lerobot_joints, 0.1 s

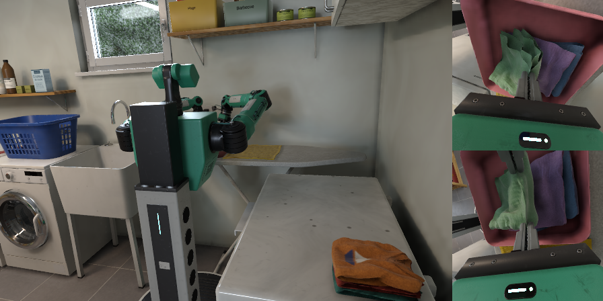R joints 106 10 -110 58 -46 83 -45, 686 9 146, -23 28 -93, 97 -1 -25, 2. L joints 99 24 -94 65 118 -94 -46, 685 119 145, -25 -25 -94, 97 -1 -25, 2. Torso joints 555. Base. Camera -1142 -583 551, 92 28 -26, 28 -96 -6
{"right_j1.pos": 106.3, "right_j2.pos": 9.6, "right_j3.pos": -109.6, "right_j4.pos": 58.2, "right_j5.pos": -46.0, "right_j6.pos": 83.0, "right_j7.pos": -45.2, "right_grip.pos": 2, "left_j1.pos": 98.9, "left_j2.pos": 24.5, "left_j3.pos": -94.0, "left_j4.pos": 65.4, "left_j5.pos": 118.0, "left_j6.pos": -94.0, "left_j7.pos": -46.4, "left_grip.pos": 2, "t1.pos": 554.9, "forward.pos": 0.0, "left.pos": 0.0, "turn_left.pos": 0.0}

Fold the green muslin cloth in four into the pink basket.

{"right_j1.pos": 104.3, "right_j2.pos": 7.6, "right_j3.pos": -109.6, "right_j4.pos": 53.1, "right_j5.pos": -45.9, "right_j6.pos": 84.9, "right_j7.pos": -47.2, "right_grip.pos": 5, "left_j1.pos": 97.5, "left_j2.pos": 22.4, "left_j3.pos": -94.0, "left_j4.pos": 60.5, "left_j5.pos": 117.8, "left_j6.pos": -95.2, "left_j7.pos": -49.0, "left_grip.pos": 2, "t1.pos": 555.0, "forward.pos": 0.0, "left.pos": 0.0, "turn_left.pos": 0.0}
